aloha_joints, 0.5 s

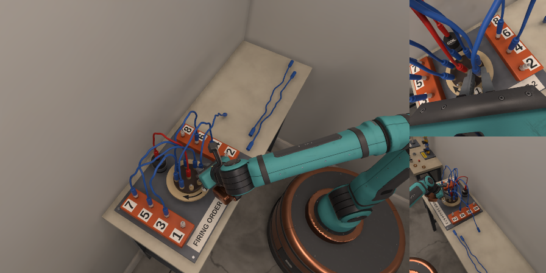R joints -20 -3 112 -42 55 -101, 691 95 127, 50 -40 -77, -63 -77 0, 16. Camera 625 523 1014, 8 -53 -84, -98 -17 2
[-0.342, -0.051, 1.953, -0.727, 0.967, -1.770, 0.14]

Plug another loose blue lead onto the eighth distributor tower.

[-0.345, -0.047, 1.970, -0.749, 0.953, -1.757, 0.00]
